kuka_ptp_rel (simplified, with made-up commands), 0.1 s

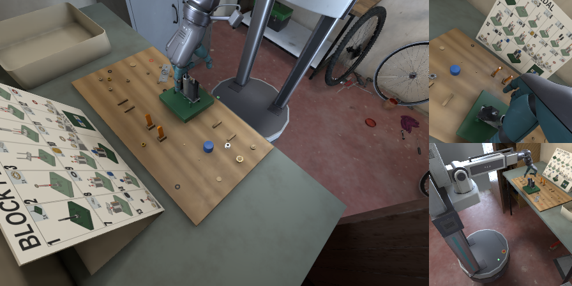R joints 3 86 82 -3 -65 13, 668 -19 948, -25 9 -97, 94 -24 -26, 64, tips 15 -10 122, 16 103 118, 6 36 87, -9 31 78, -19 32 71. Torso joints 705. Base. Camera 1005 237 1325, -46 -21 -86, -57 82 11

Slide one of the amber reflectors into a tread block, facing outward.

PTP_REL {A1 0.18, A2 0.06, A3 4.9, A4 1.01, A5 0.82, A6 -2.91}
GRIP(62.2)
SET_thumb({thumb_x -0.1, thumb_y 1.0, thumb_z 0.0})
SET_index({index_x -0.9, index_y -5.2, index_z 2.1})
